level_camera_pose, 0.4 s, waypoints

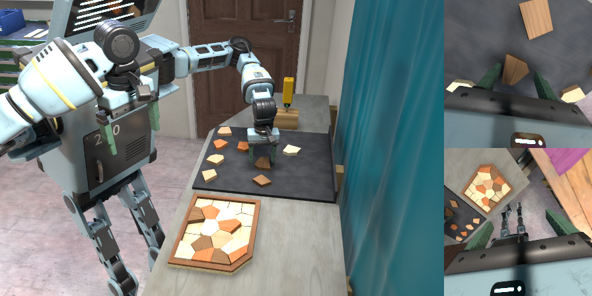R -202 430 702, 0 100 0, -63 0 -78, 110. L 128 824 1165, -1 100 -2, -100 -1 -2, 70. Base. Camera 877, -1 55 83, 100 3 0
R449607426500600500437500422110 L532706541499600498400499498070 B500500500

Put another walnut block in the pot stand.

R449607425 L532706542500600499400500499070
